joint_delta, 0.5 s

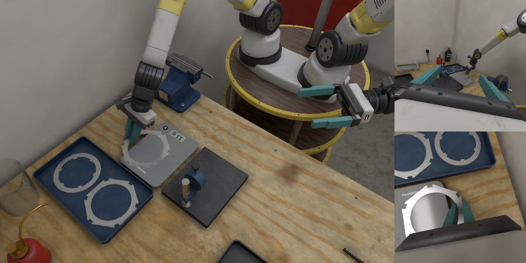R joints 9 38 4 102 131 -24 35, 691 -256 22, 34 -16 -93, -3 -99 16, 16. L joints 55 9 -1 147 75 85 13, 419 202 257, 68 -73 -7, -73 -68 -7, 110. Camera 1057 334 873, -49 -40 -78, -63 78 0

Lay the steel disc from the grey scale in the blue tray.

R514487526485519469475484
